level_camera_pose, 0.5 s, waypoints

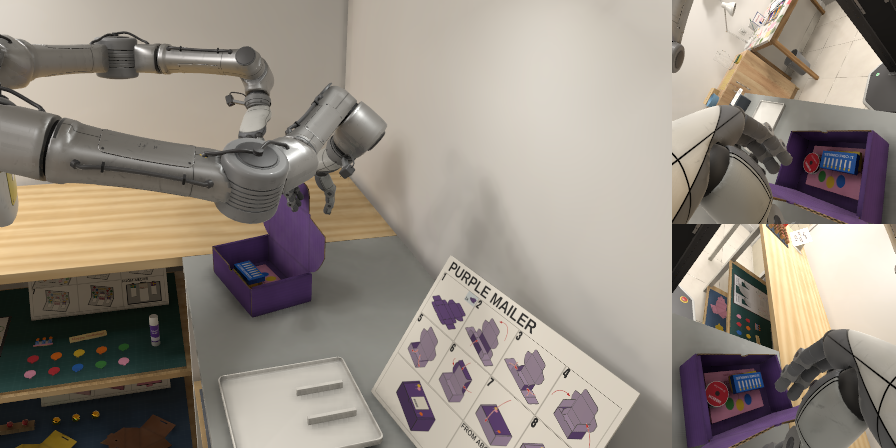R -35 566 1290, 5 96 26, -95 -3 30, 53, tips 13 16 134, 25 85 136, 7 85 136, -11 86 132. L -170 566 1516, 25 96 -8, 19 3 98, 59, tips 12 -13 134, 25 -88 135, 7 -88 135, -11 -90 132. Base. Camera 817, 1 43 91, 100 -3 0
R491641573505596526405497530053t500500500i500500500m500500500r500500500 L457642629525596492519503598059t500500500i500500500m500500500r500500500 B500500500

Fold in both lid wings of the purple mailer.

R490659574506596528408494538059t500497500i500504500m500504500r500504500 L458659628527596491511506599059i500501500m500499500
